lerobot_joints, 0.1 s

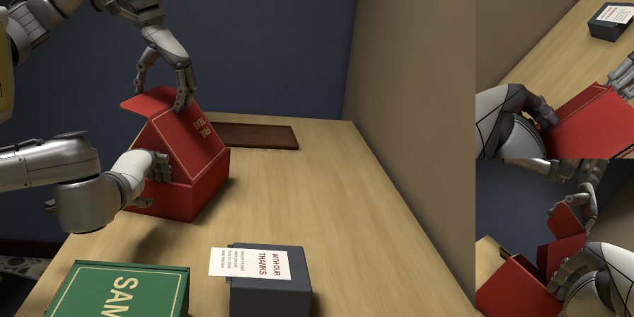R joints 48 58 -39 90 148 -56 -81, 636 -149 71, 10 72 -69, -6 70 71, 35, tips 15 26 134, 25 77 136, 6 77 136, -11 76 131. L joints 124 45 -100 113 97 -66 92, 584 -2 208, -23 0 -97, -97 -1 23, 75, tips 11 -5 134, 25 -95 136, 7 -97 135, -11 -92 131. Torso joints 551. Base. Camera 1029 -963 473, -25 90 -35, 96 29 6
{"right_j1.pos": 48.1, "right_j2.pos": 57.9, "right_j3.pos": -38.7, "right_j4.pos": 89.8, "right_j5.pos": 148.2, "right_j6.pos": -56.4, "right_j7.pos": -80.7, "right_grip.pos": 33, "right_thumb_x.pos": 14.6, "right_thumb_y.pos": 26.3, "right_thumb_z.pos": 134.1, "right_index_x.pos": 24.7, "right_index_y.pos": 77.3, "right_index_z.pos": 135.5, "right_middle_x.pos": 6.0, "right_middle_y.pos": 77.1, "right_middle_z.pos": 135.7, "right_ring_x.pos": -11.2, "right_ring_y.pos": 75.7, "right_ring_z.pos": 131.2, "left_j1.pos": 123.6, "left_j2.pos": 45.3, "left_j3.pos": -100.5, "left_j4.pos": 113.4, "left_j5.pos": 96.5, "left_j6.pos": -65.7, "left_j7.pos": 91.5, "left_grip.pos": 72, "left_thumb_x.pos": 11.1, "left_thumb_y.pos": -4.6, "left_thumb_z.pos": 133.8, "left_index_x.pos": 24.9, "left_index_y.pos": -95.3, "left_index_z.pos": 135.7, "left_middle_x.pos": 6.6, "left_middle_y.pos": -96.7, "left_middle_z.pos": 135.3, "left_ring_x.pos": -11.5, "left_ring_y.pos": -91.6, "left_ring_z.pos": 131.2, "t1.pos": 551.0, "forward.pos": 0.0, "left.pos": 0.0, "turn_left.pos": 0.0}

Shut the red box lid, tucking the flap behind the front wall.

{"right_j1.pos": 48.2, "right_j2.pos": 57.7, "right_j3.pos": -39.1, "right_j4.pos": 89.6, "right_j5.pos": 147.7, "right_j6.pos": -56.4, "right_j7.pos": -80.7, "right_grip.pos": 31, "right_thumb_x.pos": 14.4, "right_thumb_y.pos": 26.2, "right_thumb_z.pos": 134.1, "right_index_x.pos": 24.8, "right_index_y.pos": 73.8, "right_index_z.pos": 134.9, "right_middle_x.pos": 7.0, "right_middle_y.pos": 74.1, "right_middle_z.pos": 134.7, "right_ring_x.pos": -11.2, "right_ring_y.pos": 76.2, "right_ring_z.pos": 131.2, "left_j1.pos": 122.8, "left_j2.pos": 44.6, "left_j3.pos": -100.0, "left_j4.pos": 111.0, "left_j5.pos": 98.8, "left_j6.pos": -66.3, "left_j7.pos": 89.0, "left_grip.pos": 58, "left_thumb_x.pos": 12.1, "left_thumb_y.pos": -15.7, "left_thumb_z.pos": 133.8, "left_index_x.pos": 25.0, "left_index_y.pos": -92.2, "left_index_z.pos": 136.1, "left_middle_x.pos": 6.5, "left_middle_y.pos": -94.3, "left_middle_z.pos": 134.9, "left_ring_x.pos": -11.5, "left_ring_y.pos": -90.5, "left_ring_z.pos": 131.2, "t1.pos": 550.3, "forward.pos": 0.0, "left.pos": 0.0, "turn_left.pos": 0.0}
